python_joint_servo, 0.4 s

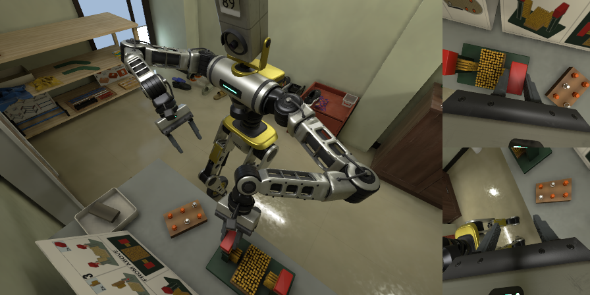R joints 105 26 -91 106 -59 62 -7, 349 55 246, -17 52 -84, 97 -4 -23, 70. L joints 68 76 -67 121 -118 86 57, 437 360 141, 38 19 -91, 24 -97 -10, 29. Torso joints 406. Base. Camera 611 479 754, -48 -49 -73, -74 67 4
right.servo_j([1.830, 0.449, -1.597, 1.853, -1.029, 1.084, -0.131])
right.gripper.move(0.070)
left.servo_j([1.180, 1.320, -1.167, 2.109, -2.053, 1.495, 0.989])
left.gripper.move(0.029)
torso.move(0.406)
base.move(0.000, 0.000, 0.000)

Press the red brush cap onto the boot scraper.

left.servo_j([1.139, 1.321, -1.189, 2.103, -2.095, 1.448, 1.004])
left.gripper.move(0.000)
